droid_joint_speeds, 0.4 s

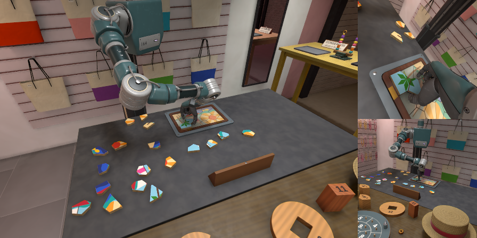R joints 57 22 -88 89 94 -92 -111, 351 4 26, -1 1 -100, -100 3 1, 36, tips 15 11 125, 15 81 126, 6 44 67, -10 41 60, -22 41 53. Torso joints 825. Base. Camera 806 -601 562, -53 62 -58, 77 64 -3

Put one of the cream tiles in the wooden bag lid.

[0.07, 0.08, 0.01, 0.32, 0.03, -0.13, 0.07, 0.61, 0.000, 0.003, 0.000, 0.000, 0.000, 0.000, 0.000, 0.000, 0.008, 0.000, 0.000, 0.003, 0.002, -0.004, 0.007, 0.000, 0.000, 0.000, 0.000]
